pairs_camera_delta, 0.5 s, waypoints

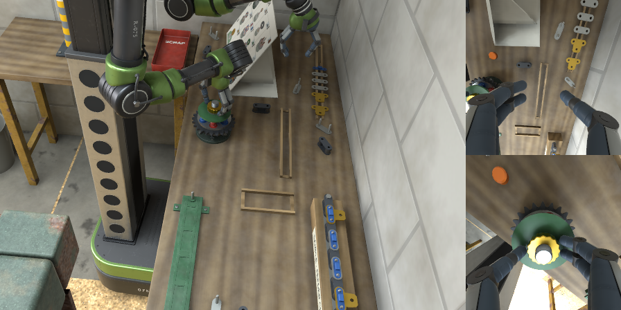R -58 -160 1471, -8 69 72, 73 53 -44, 52, tips 0 -35 145, 12 33 146, -12 34 146. L 207 -333 1463, -8 69 72, 100 10 1, 52, tips 0 35 145, 12 -34 146, -12 -34 146. Base. Camera 1894, 8 -69 -72

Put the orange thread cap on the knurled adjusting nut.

R: position x=+9 y=-55 z=-25 rotation rx=-0.4 ry=+3.6 rz=+3.8 grip=+2 thumb thumb_x=+0 thumb_y=-1 thumb_z=+1 index index_x=+0 index_y=+2 index_z=+1 middle middle_x=+0 middle_y=+1 middle_z=+0 | L: position x=+0 y=+0 z=+0 grip=+1 thumb thumb_x=+0 thumb_y=-1 thumb_z=-1 index index_x=+0 index_y=+0 index_z=+0 middle middle_x=+0 middle_y=+0 middle_z=+0 | base forward=+0 left=+0 turn_left=+0.0
